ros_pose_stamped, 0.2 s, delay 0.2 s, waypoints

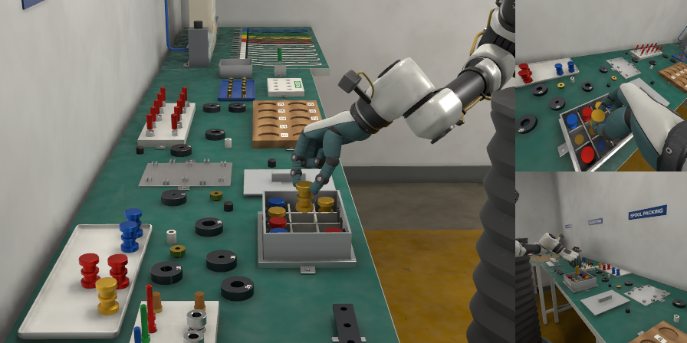R 249 -395 117, 43 5 -90, 17 -98 3, 14, tips 14 27 124, 15 67 125, 7 45 63, -10 43 56, -22 42 51. Base. Camera 877 531 551, -47 -81 -35, -86 50 0
pose: {position: {x: 0.2486, y: -0.3947, z: 0.1172}, orientation: {x: -0.971, y: -0.088, z: -0.223, w: 0.007}}
gripper: {position: 0.0136}
thumb: {thumb_x: 0.0144, thumb_y: 0.0271, thumb_z: 0.1241}
index: {index_x: 0.0150, index_y: 0.0666, index_z: 0.1254}
middle: {middle_x: 0.0066, middle_y: 0.0446, middle_z: 0.0628}
ring: {ring_x: -0.0099, ring_y: 0.0427, ring_z: 0.0556}
little: {little_x: -0.0218, little_y: 0.0415, little_z: 0.0513}
base: {forward: 0.0000, left: 0.0000, turn_left: 0.000}

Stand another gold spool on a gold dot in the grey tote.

pose: {position: {x: 0.2477, y: -0.3934, z: 0.0743}, orientation: {x: -0.971, y: -0.088, z: -0.223, w: 0.007}}
gripper: {position: 0.0000}
thumb: {thumb_x: 0.0151, thumb_y: 0.0390, thumb_z: 0.1212}
index: {index_x: 0.0164, index_y: 0.0547, index_z: 0.1224}
middle: {middle_x: 0.0066, middle_y: 0.0447, middle_z: 0.0627}
ring: {ring_x: -0.0100, ring_y: 0.0429, ring_z: 0.0552}
little: {little_x: -0.0212, little_y: 0.0406, little_z: 0.0520}
base: {forward: 0.0002, left: 0.0001, turn_left: 0.000}
